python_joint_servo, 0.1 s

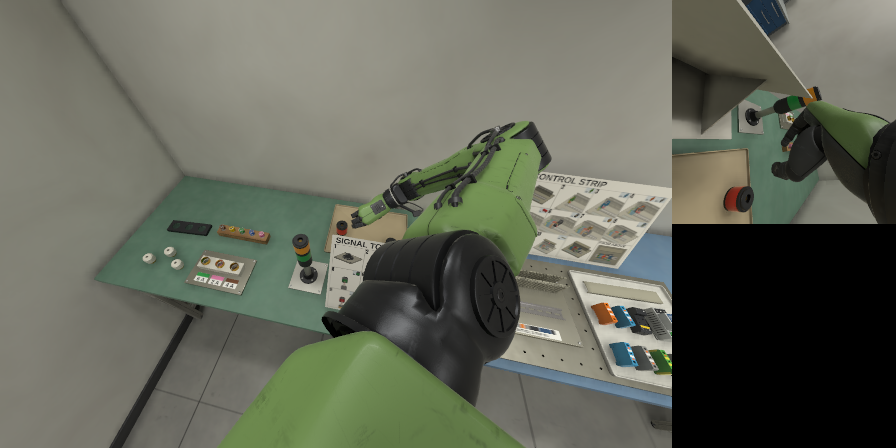R joints -54 84 81 44 10, 321 -480 212, 50 -1 -87, 23 97 11, 17, tips 15 24 124, 15 68 125, 6 44 75, -10 40 66. Torso joints 867. Base. Head -52 54. Camera 95 -58 853, 36 -46 -81, -79 -61 0
arm.servo_j([-0.940, 1.459, 1.411, 0.770, 0.180])
arm.gripper.move(0.017)
arm.move_thumb(0.015, 0.024, 0.124)
arm.move_index(0.015, 0.068, 0.125)
arm.move_middle(0.006, 0.044, 0.075)
arm.move_ring(-0.010, 0.040, 0.066)
torso.move(0.867)
base.move(0.000, 0.000, 0.000)
head.move(-0.909, 0.942)

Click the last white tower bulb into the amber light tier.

arm.servo_j([-1.025, 1.477, 1.294, 0.961, 0.007])
arm.move_index(0.015, 0.069, 0.125)
arm.move_ring(-0.010, 0.040, 0.067)
head.move(-0.906, 0.942)
